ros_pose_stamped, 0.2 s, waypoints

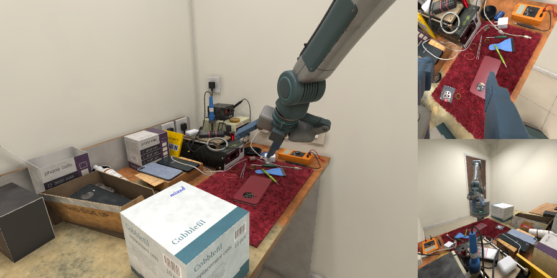R 716 66 164, 56 5 -83, -45 -82 -36, 90. Camera 78 315 442, 94 -11 -33, -13 -99 -5
pose: {position: {x: 0.7162, y: 0.0659, z: 0.1638}, orientation: {x: -0.913, y: 0.281, z: -0.274, w: 0.111}}
gripper: {position: 0.0900}

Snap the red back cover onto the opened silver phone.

pose: {position: {x: 0.7126, y: 0.0652, z: 0.1845}, orientation: {x: -0.888, y: 0.272, z: -0.343, w: 0.143}}
